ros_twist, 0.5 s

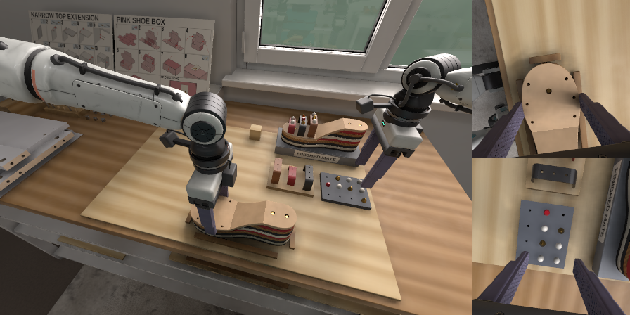R 562 -257 81, 0 0 -100, 100 -7 0, 73. L 388 107 57, 0 0 -100, 100 -6 0, 89. Base. Camera 150 15 481, 70 13 -70, 19 -98 0

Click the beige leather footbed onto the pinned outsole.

right_twist: {linear: {x: 0.000, y: 0.000, z: 0.000}, angular: {x: 0.00, y: 0.00, z: 0.00}}
right_gripper: {position: 0.073}
left_twist: {linear: {x: -0.002, y: -0.012, z: 0.026}, angular: {x: 0.00, y: 0.00, z: 0.00}}
left_gripper: {position: 0.104}
cmd_vel: {linear: {x: 0.000, y: 0.000}, angular: {z: 0.000}}
